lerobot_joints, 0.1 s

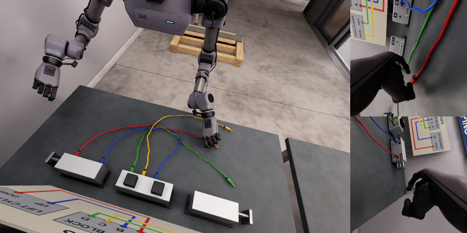R joints -23 41 132 13 -49 -16, 437 -381 162, 47 -40 -79, 76 63 13, 11, tips 15 28 109, 23 65 110, 5 44 74, -11 40 66, -27 37 59. L joints -27 5 109 -43 -36 9, 367 385 19, 21 64 -74, -98 15 -15, 12, tips 15 -28 108, 23 -65 110, 5 -43 74, -11 -40 66, -27 -38 60. Torso joints 531. Base. Camera 778 227 700, -60 -8 -79, -24 97 9
{"right_j1.pos": -22.6, "right_j2.pos": 40.9, "right_j3.pos": 132.4, "right_j4.pos": 13.0, "right_j5.pos": -48.9, "right_j6.pos": -16.3, "right_grip.pos": 12, "right_thumb_x.pos": 15.3, "right_thumb_y.pos": 27.9, "right_thumb_z.pos": 108.5, "right_index_x.pos": 22.5, "right_index_y.pos": 65.1, "right_index_z.pos": 109.9, "right_middle_x.pos": 5.0, "right_middle_y.pos": 43.5, "right_middle_z.pos": 74.2, "right_ring_x.pos": -11.3, "right_ring_y.pos": 40.3, "right_ring_z.pos": 65.6, "right_little_x.pos": -27.0, "right_little_y.pos": 37.3, "right_little_z.pos": 59.5, "left_j1.pos": -26.5, "left_j2.pos": 5.0, "left_j3.pos": 109.0, "left_j4.pos": -43.1, "left_j5.pos": -36.3, "left_j6.pos": 8.7, "left_grip.pos": 12, "left_thumb_x.pos": 15.0, "left_thumb_y.pos": -27.7, "left_thumb_z.pos": 108.3, "left_index_x.pos": 22.6, "left_index_y.pos": -65.5, "left_index_z.pos": 109.8, "left_middle_x.pos": 5.0, "left_middle_y.pos": -43.4, "left_middle_z.pos": 74.1, "left_ring_x.pos": -11.3, "left_ring_y.pos": -40.4, "left_ring_z.pos": 66.3, "left_little_x.pos": -27.1, "left_little_y.pos": -37.8, "left_little_z.pos": 59.7, "t1.pos": 530.6, "forward.pos": 0.0, "left.pos": 0.0, "turn_left.pos": 0.0}

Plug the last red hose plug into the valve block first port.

{"right_j1.pos": -22.6, "right_j2.pos": 40.8, "right_j3.pos": 132.4, "right_j4.pos": 13.0, "right_j5.pos": -48.9, "right_j6.pos": -16.3, "right_grip.pos": 12, "right_thumb_x.pos": 15.3, "right_thumb_y.pos": 27.8, "right_thumb_z.pos": 108.5, "right_index_x.pos": 23.0, "right_index_y.pos": 66.0, "right_index_z.pos": 109.4, "right_middle_x.pos": 5.0, "right_middle_y.pos": 43.4, "right_middle_z.pos": 73.7, "right_ring_x.pos": -11.6, "right_ring_y.pos": 40.6, "right_ring_z.pos": 65.0, "right_little_x.pos": -27.0, "right_little_y.pos": 37.3, "right_little_z.pos": 59.6, "left_j1.pos": -26.5, "left_j2.pos": 5.5, "left_j3.pos": 106.6, "left_j4.pos": -44.1, "left_j5.pos": -34.4, "left_j6.pos": 11.1, "left_grip.pos": 12, "left_thumb_x.pos": 15.2, "left_thumb_y.pos": -27.0, "left_thumb_z.pos": 108.0, "left_index_x.pos": 23.2, "left_index_y.pos": -65.4, "left_index_z.pos": 109.8, "left_middle_x.pos": 5.0, "left_middle_y.pos": -43.5, "left_middle_z.pos": 74.2, "left_ring_x.pos": -11.4, "left_ring_y.pos": -40.4, "left_ring_z.pos": 66.4, "left_little_x.pos": -27.5, "left_little_y.pos": -38.2, "left_little_z.pos": 58.9, "t1.pos": 530.6, "forward.pos": 0.0, "left.pos": 0.0, "turn_left.pos": 0.0}
